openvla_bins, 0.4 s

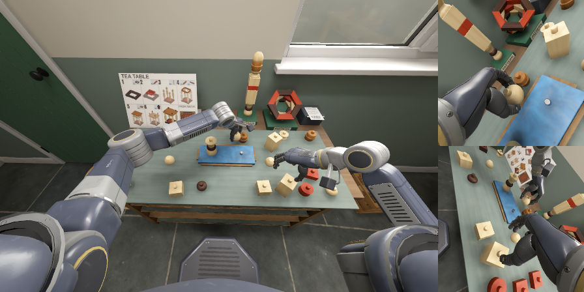R 255 98 551, 0 62 78, -71 -56 44, 67, tips 14 6 124, 24 88 125, 7 88 125, -10 40 66, -21 40 59. L 81 -53 728, 0 62 78, -49 68 -54, 44, tips 15 -16 124, 24 -76 125, 6 -75 125, -10 -42 56, -22 -42 51. Base. Camera 635, 0 -62 -78

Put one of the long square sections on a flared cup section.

145 142 127 129 127 125 179 128 128 128 128 128 128 128 128 128 128 128 128 128 128 128 151 169 108 128 132 134 79 128 128 128 128 128 128 128 128 128 128 128 128 128 128 128 128 128 128
